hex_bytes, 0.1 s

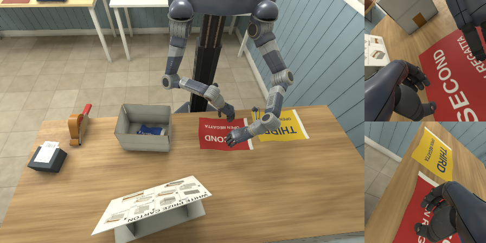R 287 882 612, -1 100 0, 100 1 -8, 32, tips 15 23 125, 21 70 125, 4 70 125, -13 71 122, -28 72 109. L 318 879 446, 0 100 0, 100 0 8, 32, tips 16 -23 124, 21 -70 125, 4 -70 125, -12 -71 122, -28 -72 109. Base. Camera 1745, 3 84 54, 100 -3 0

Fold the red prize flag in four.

8038408977EF7ED7C3AB28008008008008008008008008008008008008008008007C97C78A58047F985DAA7800800800800800800800800800800800800800800800800800800
